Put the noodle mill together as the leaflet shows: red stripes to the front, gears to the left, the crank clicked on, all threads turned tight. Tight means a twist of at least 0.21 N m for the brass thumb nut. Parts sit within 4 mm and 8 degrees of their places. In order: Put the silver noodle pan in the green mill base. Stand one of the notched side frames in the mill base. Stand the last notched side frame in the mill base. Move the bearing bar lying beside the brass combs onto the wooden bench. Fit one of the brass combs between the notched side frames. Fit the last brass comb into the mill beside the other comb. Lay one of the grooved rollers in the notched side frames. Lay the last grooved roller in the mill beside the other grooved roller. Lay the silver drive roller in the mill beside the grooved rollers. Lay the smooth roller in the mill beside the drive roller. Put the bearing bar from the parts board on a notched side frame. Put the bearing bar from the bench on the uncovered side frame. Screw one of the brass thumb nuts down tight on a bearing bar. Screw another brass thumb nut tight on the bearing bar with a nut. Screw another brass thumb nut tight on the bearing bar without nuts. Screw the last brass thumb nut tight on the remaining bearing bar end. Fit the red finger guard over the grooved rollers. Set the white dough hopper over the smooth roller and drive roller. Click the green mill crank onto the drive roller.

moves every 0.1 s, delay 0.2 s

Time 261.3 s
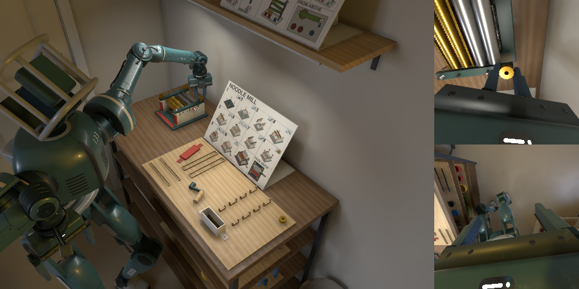C541 R411688359500600500439500421110e356660314 L476738610500600500599500511027e418658568

L500500499499546500500
L500500499500546499500
L500500499500546499500
L499500500499546500500
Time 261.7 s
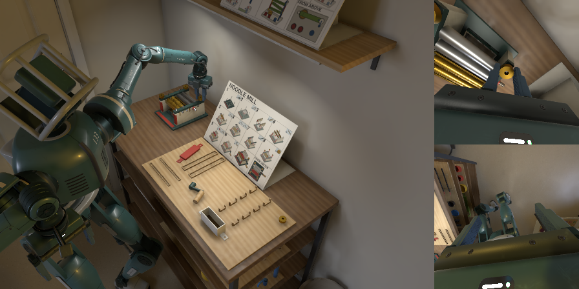C541 R411688359500600500439500421110e356660314 L476738610500600500587500451027e418660569

L499500500499547500500
L499500500500547500500
L500500500500546500500
L499500500500546500500
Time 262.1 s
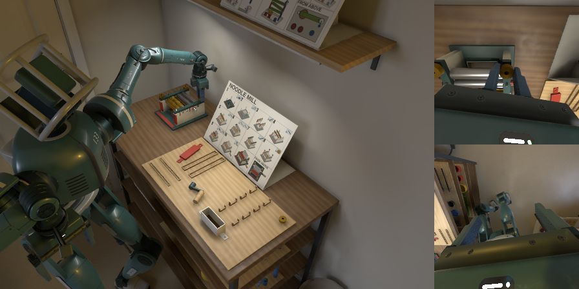C541 R411688358500600500439500421110e356660314 L476738610500600500533500406027e417661569

L499500500500546500500
L499500500500546500500
L500500500500546500500
L500500500500547500500
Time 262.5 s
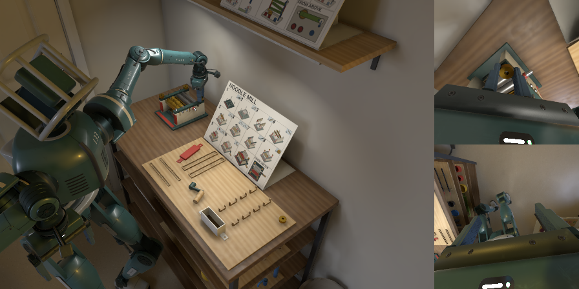C541 R411688358500600500439500421110e356660314 L476738610500600500464500407027e416663570

L500500501500547500500
L500500501500547500500
L500500501500546500500
L500500501500546500500
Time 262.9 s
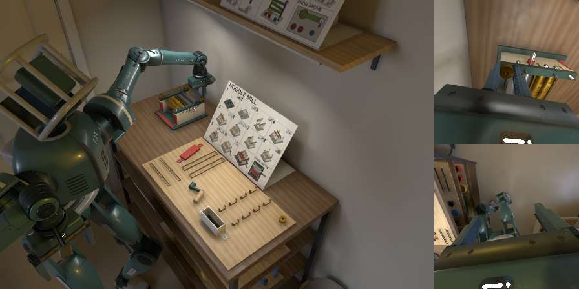C541 R411688358500600500439500421110e356660314 L476738610500600500412500453027e415664570

L500500501500546500500
L500500501500546500500
L500500501500542500500
L500500501500525500500
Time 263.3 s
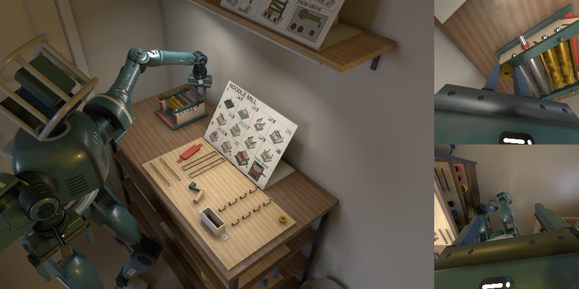C541 R411688358500600500439500421110e356660314 L476738610499600500402500521027e415665571

L500499501500508500500
hold
hold
L500500501500477500510
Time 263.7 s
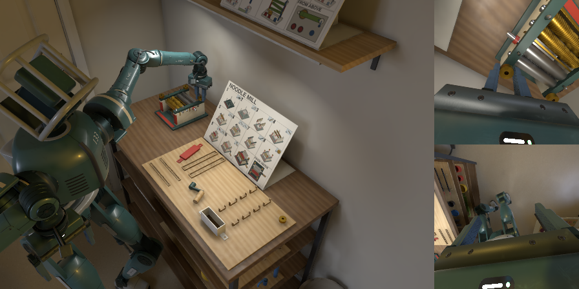C541 R411688358500600500439500421110e356660314 L476738610499600500414500551027e415666571

L500500501500454500508
L501500500501446500500e500497499
L501500500501446500500
L500500500500446500500
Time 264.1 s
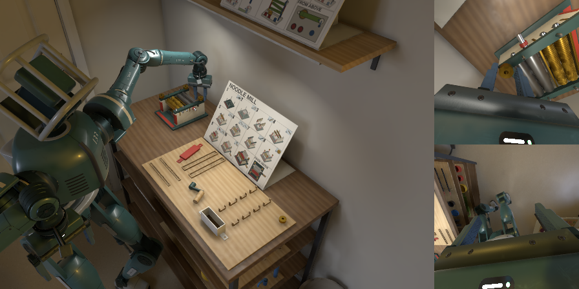C541 R411688359500600500439500421110e356660314 L476738610499600500400499499035e415665570

L500500500500446500500
L500500500501446500500
L500500500501447500500
L500500500500447500500e500497498
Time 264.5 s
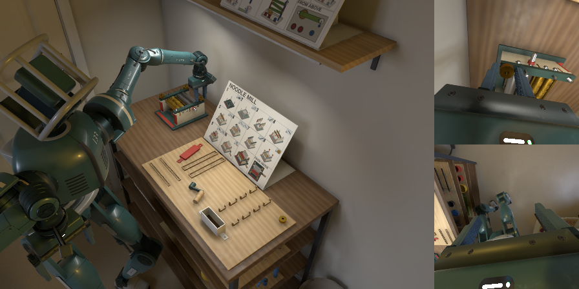C541 R411688359500600500439500421110e356660314 L476738610499600500426499433035e416663570

L500499500500446500500
L500499500501446500500
L500500500501446500500
L500500500500446500500
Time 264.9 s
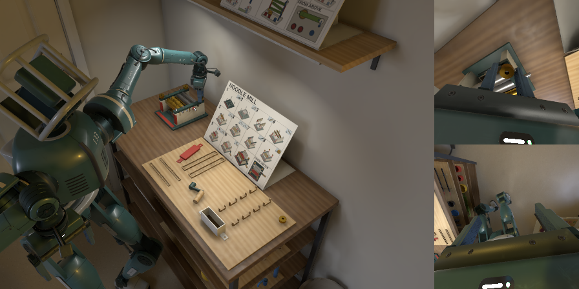C541 R411688359500600500439500421110e356660314 L476738610499600500499500400035e417661569

L500500500500447500500
L500500500500447501500e504497498
L500500499500446501500
L500501499501446500500
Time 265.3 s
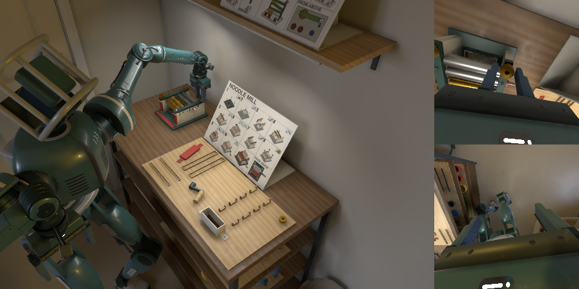C541 R411688359500600500439500421110e356660314 L476738610499600500572501431035e419659568

L499500500501447500500
L500500500500446500500e504497498
L500500501500447500500
L500501500500447501500
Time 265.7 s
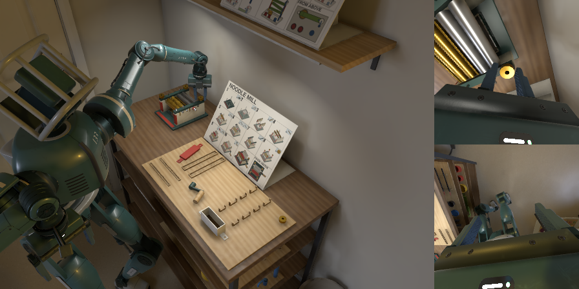C541 R411688358500600500439500421110e356660314 L476738610499600499599501516035e421656567

L500500500500446501500
L500500499501446500500
L500499500501446500500
L500500500500447501500e505497497
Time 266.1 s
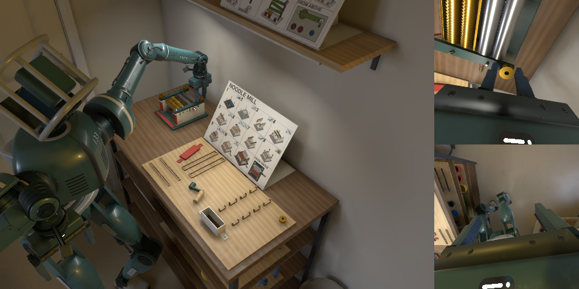C541 R411688358500600500439500421110e356660314 L476738610499600499564501577035e424654566

L500500500500451501500
L500501500500469500500
hold
L500500500500499500500
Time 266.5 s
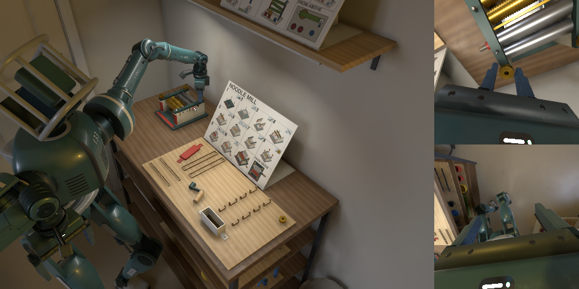C541 R411688359500600500439500421110e356660314 L476738610499600499492501600035e426652564

hold
L500500500500503500488
L500500500500520500500
L500500500500537500500
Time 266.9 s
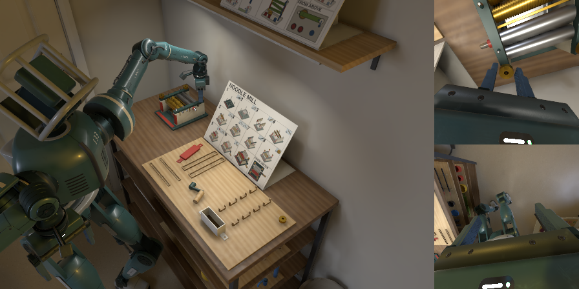C541 R411688358500600500439500421110e356660314 L476738610499600499492501600030e426652564

L499500500500545499500
L499500500499546499500
L500500500499546500495
L500500500500546500500
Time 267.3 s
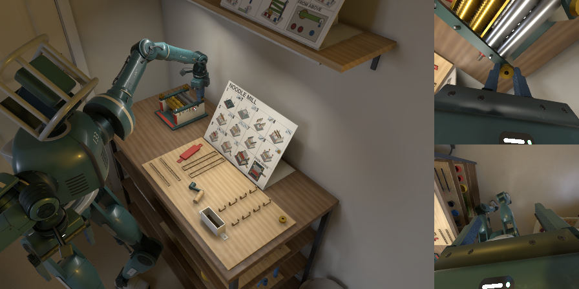C541 R411688359500600500439500421110e356660314 L476738610500600499544501590027e425653565

L500500500500546499500
L500500500500545499500
L500500500500546499500
L500500500500546500500
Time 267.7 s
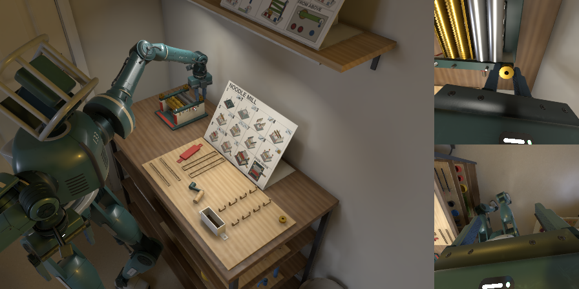C541 R411688359500600500439500421110e356660314 L476738610500600499592501540027e422655566

L500500500499545500500
L500500500499546499500
L500500500500546499500
L500500500500546499500
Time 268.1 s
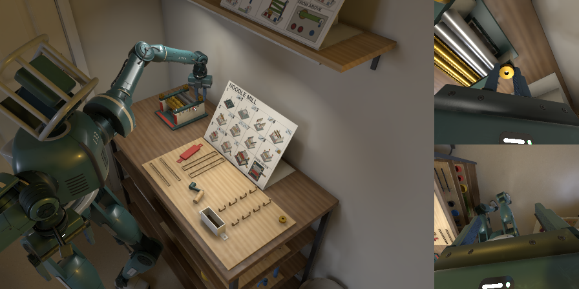C541 R411688359500600500439500421110e356660314 L476738610499600499596500472027e421657567

L500500500499546499500
L500500500499546499500
L500500500500546499500
L500500500500546499500
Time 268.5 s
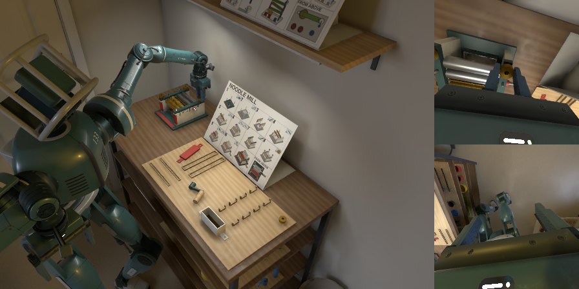C541 R411688358500600500439500421110e356660314 L476738610499600499555499416027e419659568

L499500500499546500500
L499500500499545500500
L500500500500546500500
L500500500500546499500
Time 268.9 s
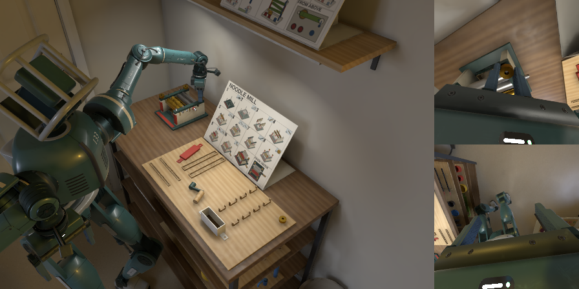C541 R411688358500600500439500421110e356660314 L476738610499600499488499401027e418660569

L500500500499546499500
L500500500499546500500
L500500500500546500500
L500500500500546500500
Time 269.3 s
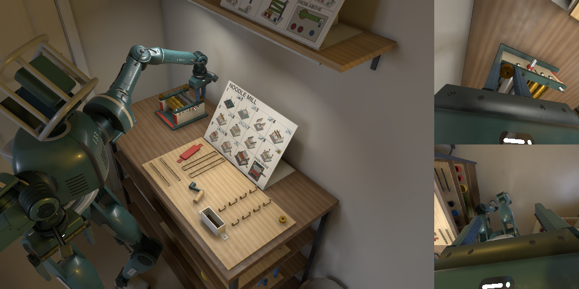C541 R411688359500600500439500421110e356660314 L476738610499600499421499439027e417662570

L500500500499546499500
L500500500499545499500
L500500500500546500500
L500500500500541500500
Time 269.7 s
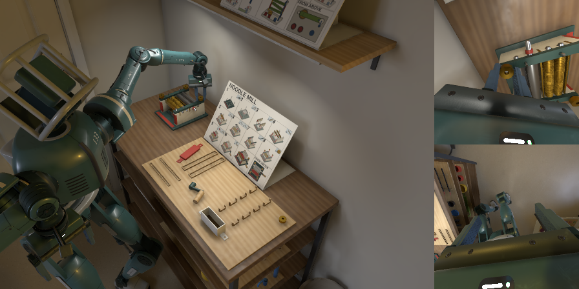C541 R411688358500600500439500421110e356660314 L476738610500600499400500496027e416663570

L500500500500524500500
L500500500500508500500
hold
hold
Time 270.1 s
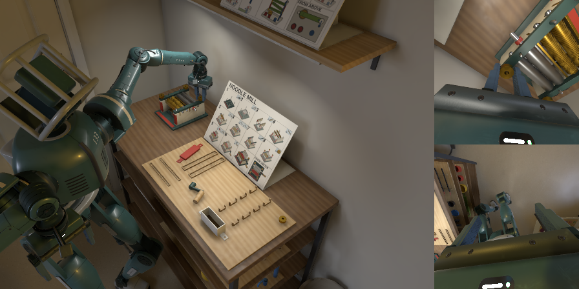C541 R411688358500600500439500421110e356660314 L476738610499600499409500542027e416664570

L500500500500478500510
L500500500500455500508
L500500500500448500500
L500499500501447500500
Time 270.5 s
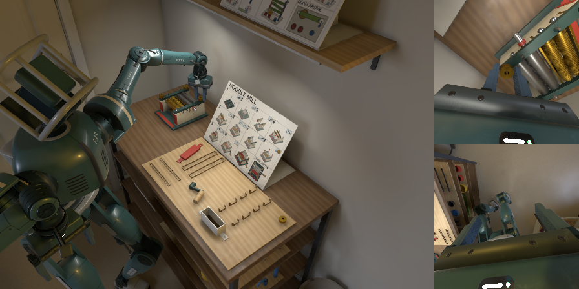C541 R411688359500600500439500421110e356660314 L476738610499600499402500520033e416664570

L500499500501447501500e501497499
L500500500500447501500
L500501500500447500500
L500500500501447500500
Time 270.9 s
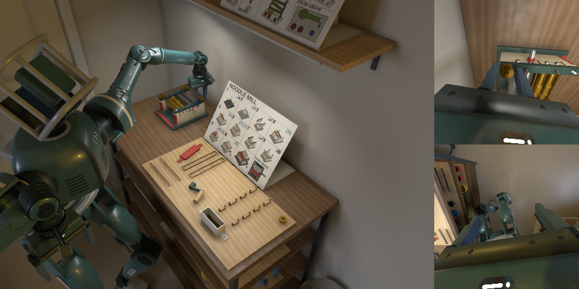C541 R411688358500600500439500421110e356660314 L476738610499600500418499443035e417662570

L500499500501447500500
L500500500500447500500
L499501500500447500500
L500500501500447501500
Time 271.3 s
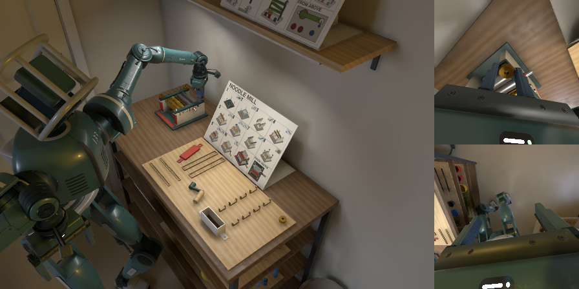C541 R411688358500600500439500421110e356660314 L476738610499600500484500401035e418659569

L500500500500447501500
L500500499501448500500e501497499
L500500500501448500500
L500500500500447500500
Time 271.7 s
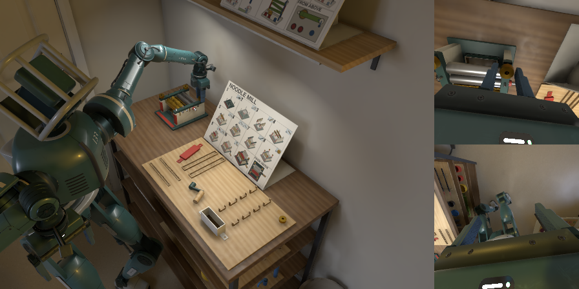C541 R411688358500600500439500421110e356660314 L476738610499600499561500421035e421657567

L500500500500447501500
L500500500500447501500
L500500500501447501500
L500500500501447501500
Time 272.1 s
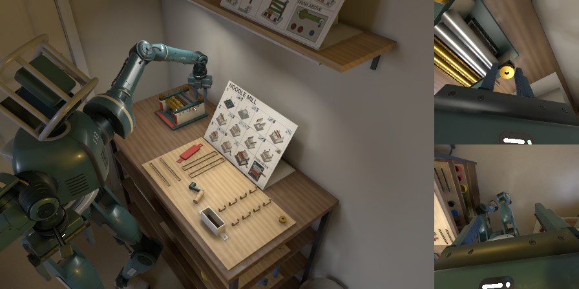C541 R411688358500600500439500421110e356660314 L476738610499600499599501489035e422655566

L499500500500448500500
L500500501500447500500
L500500500500447501500
L500500500500448501500
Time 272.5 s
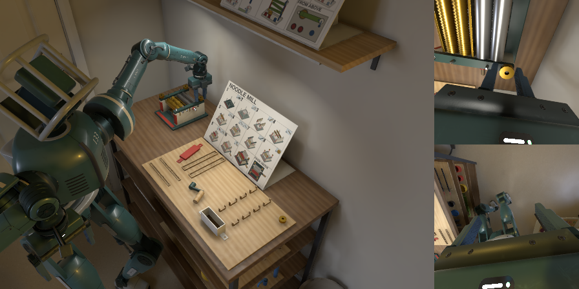C541 R411688358500600500439500421110e356660314 L476738610499600499577501564035e425652565

L500500500501448500500
L500500500501451500500e506496497
L499500500500470501500
L500500500500490500500
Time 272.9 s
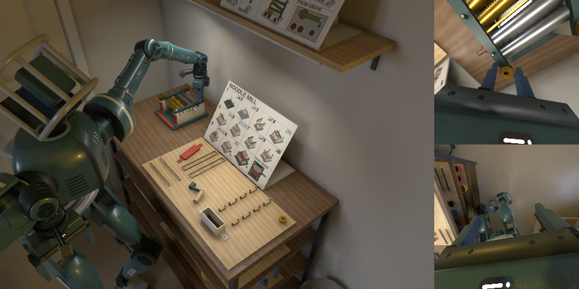C541 R411688359500600500439500421110e356660314 L476738610500600499507501600035e430650562

hold
L500500500500500500500
hold
L500500500500503500488
L500500500500520500500
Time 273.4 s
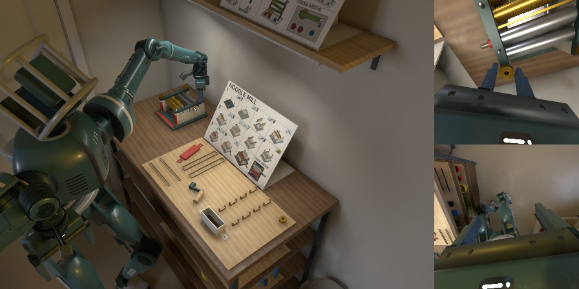C541 R411688358500600500439500421110e356660314 L476738610500600499489501599035e430649562

L500500500500537500500
L500500500499544499500
L500500500499545499500
L500500500500545500500
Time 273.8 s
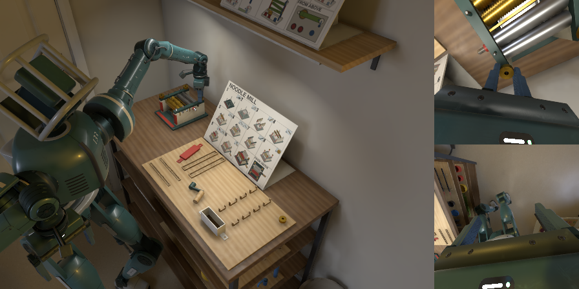C541 R411688358500600500439500421110e356660314 L476738610499600499527501596027e428651563

L500500500500545500500
L500500500500545499500
L500500500500546499500
L500500500500546500500
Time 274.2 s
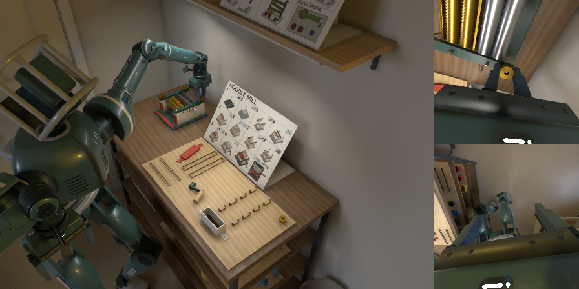C541 R411688358500600500439500421110e356660314 L476738610499600499577501564027e426652564

L500500499500545500500
L500500499499545499500
L499500499499545499500
L499500500500545500500
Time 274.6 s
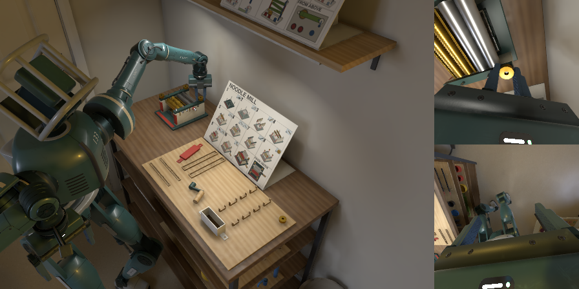C541 R411688359500600500439500421110e356660314 L476738610499600500600501500026e424654566

L499500500500546500500
L500500500499545500500
L500500500499545500500
L499499500500546499500
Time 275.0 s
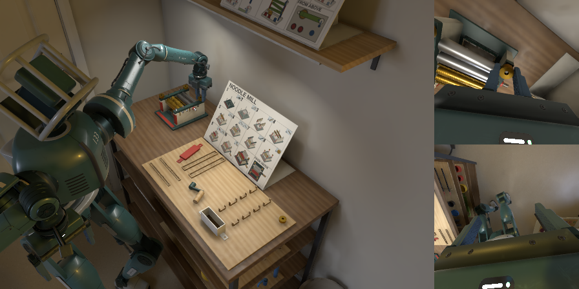C541 R411688358500600500439500421110e356660314 L476738610500600500577500436026e421656567

L499499500500545499500
L499499500500545500500
L500499500500545500500
L500499500499545500500
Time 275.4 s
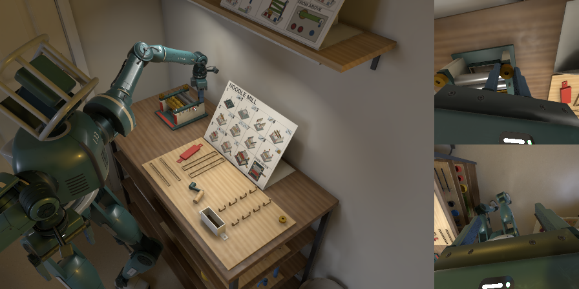C541 R411688359500600500439500421110e356660314 L476738610500600500518500402026e419658568

L500499500499546499500
L500499500500546499500
L500499501500545499500
L500499501500545500500
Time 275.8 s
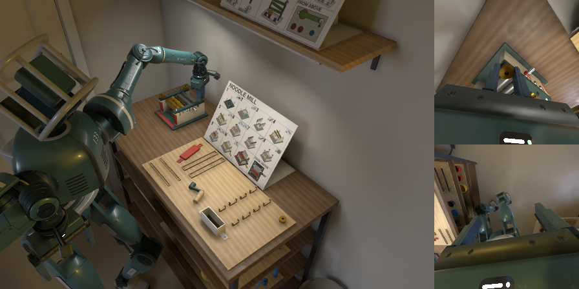C541 R411688359500600500439500421110e356660314 L476738610500600499444499417026e418660569

L500499501500545500500
L500499500500545499500
L500499500500545499500
L500499500500546499500
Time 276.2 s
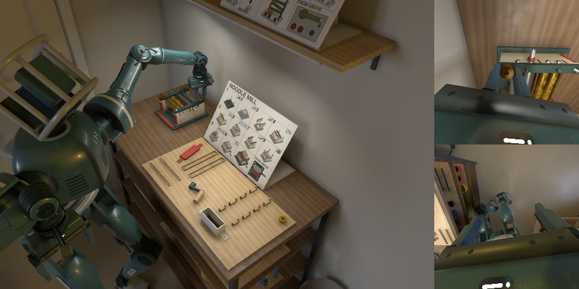C541 R411688358500600500439500421110e356660314 L476739610500600499404499472026e417662570

L500499500500541500500
L500499500500524500500
hold
hold
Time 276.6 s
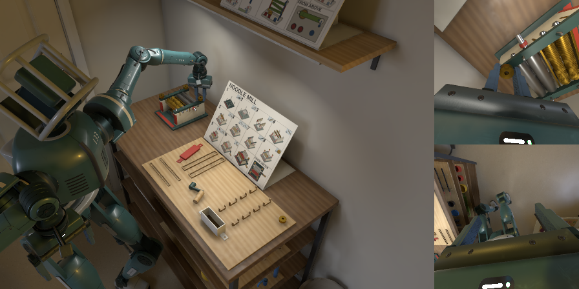C541 R411688359500600500439500421110e356660314 L476739610500600499404500530026e416663570

L500499500500497500510
L500499500500478500509
L500500500500458500500
L500501500500449500500
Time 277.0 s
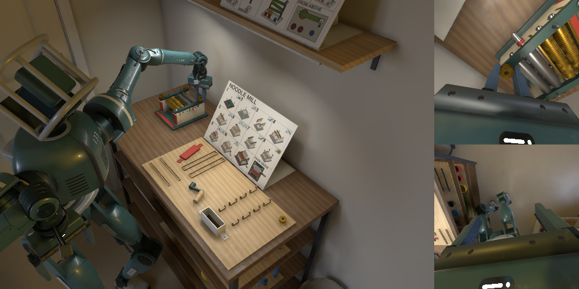C541 R411688359500600500439500421110e356660314 L476738610500600499406500534030e416663570

L500500500500448501500
L500500500500448501500
L500500500500447500500e501497499
L500500500500448500500
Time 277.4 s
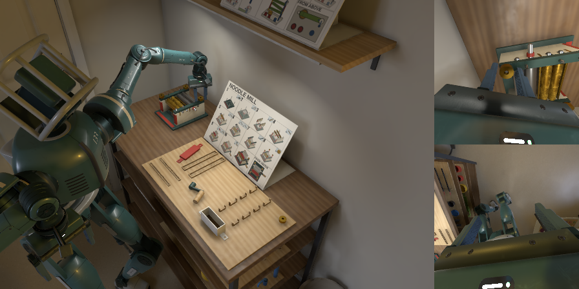C541 R411688359500600500439500421110e356660314 L476738610500600499406499465035e418661569

L500500500500448501500
L500500500501448501500
L500500500501448501500
L500500500500448500500
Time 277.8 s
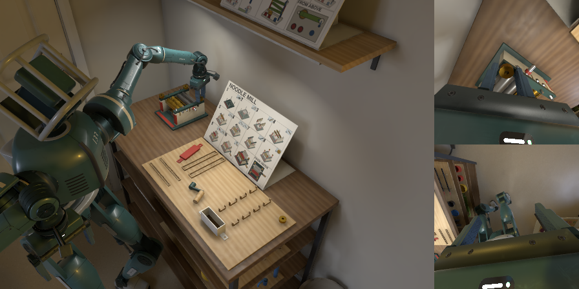C541 R411688359500600500439500421110e356660314 L476738610500600499460499408035e419659568

L500500500500447500500
L500500500500448501500
L500500500500448501500
L500500500500448500500e503496498
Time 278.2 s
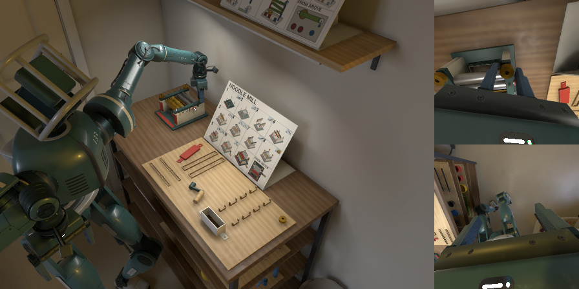C541 R411688359500600500439500421110e356660314 L476738610500600499547500412035e422656567

L500500500501448500500
L500500500500447501500
L500500500500448501500
L500500500500448501500
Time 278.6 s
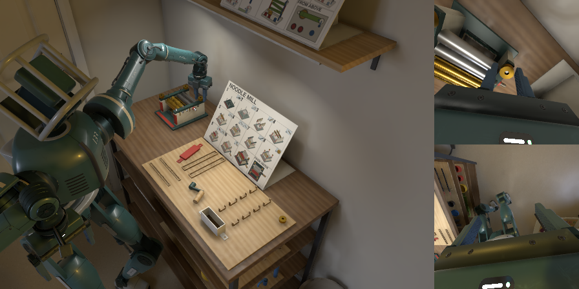C541 R411688359500600500439500421110e356660314 L476738610500600499596500472035e424653565

L499500500500448501500
L499500500500448501500
L500500499501448501500
L500500500501448501500
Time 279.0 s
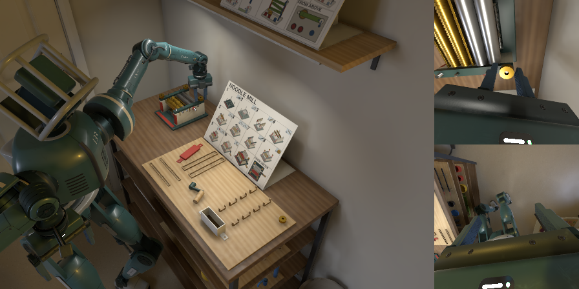C541 R411688358500600500439500421110e356660314 L476738610499600499591501541035e427652564

L500500500500448500500
L500500500500448500500e506497496
L500500500500451501500
L500500500500470501500
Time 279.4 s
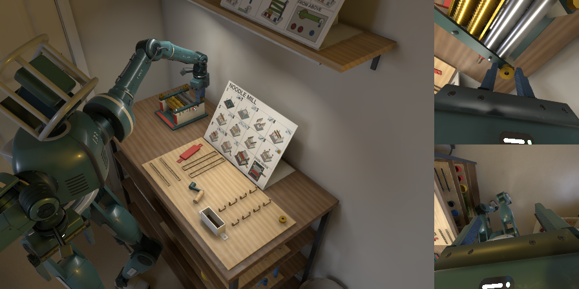C541 R411688358500600500439500421110e356660314 L476738610500600499534501594035e431649561

L500500500500490500500
hold
hold
L500500500500500500481
